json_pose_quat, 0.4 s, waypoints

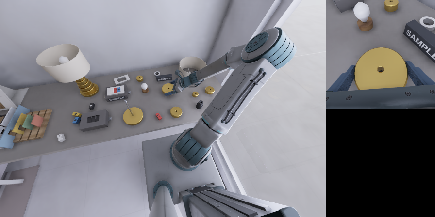R 517 -23 39, 37 63 -68, 86 -51 0, 103. Base. Head -12 59. Camera -9 135 657, 51 -11 -85, -21 -98 0
{"arm": {"position": [0.517, -0.023, 0.039], "rotation": [0.198, -0.797, -0.455, -0.345], "gripper": 0.103}, "base": [0.000, 0.000, 0.000], "head": [-0.216, 1.024]}

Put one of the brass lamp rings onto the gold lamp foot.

{"arm": {"position": [0.486, 0.069, 0.148], "rotation": [0.263, -0.692, -0.601, -0.301], "gripper": 0.093}, "head": [-0.218, 1.021]}
